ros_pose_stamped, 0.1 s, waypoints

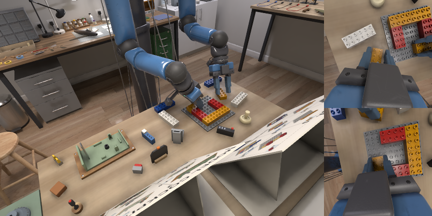R 418 -156 27, 12 47 -87, 97 -23 0, 31. L 469 -26 38, 39 -31 -87, -63 -78 0, 39. Base. Camera 729 -671 530, -54 52 -66, 74 67 -8
right_pose: {position: {x: 0.4183, y: -0.1563, z: 0.0273}, orientation: {x: -0.760, y: -0.599, z: -0.200, w: 0.155}}
right_gripper: {position: 0.0308}
left_pose: {position: {x: 0.4686, y: -0.0255, z: 0.0378}, orientation: {x: 0.911, y: -0.321, z: 0.245, w: 0.085}}
left_gripper: {position: 0.0392}
base: {forward: 0.0000, left: 0.0000, turn_left: 0.000}

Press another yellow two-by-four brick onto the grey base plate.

right_pose: {position: {x: 0.4184, y: -0.1564, z: 0.0270}, orientation: {x: -0.761, y: -0.599, z: -0.196, w: 0.156}}
right_gripper: {position: 0.0203}
left_pose: {position: {x: 0.4689, y: -0.0251, z: 0.0273}, orientation: {x: 0.912, y: -0.321, z: 0.242, w: 0.085}}
left_gripper: {position: 0.0393}
base: {forward: 0.0001, left: 0.0004, turn_left: 0.000}
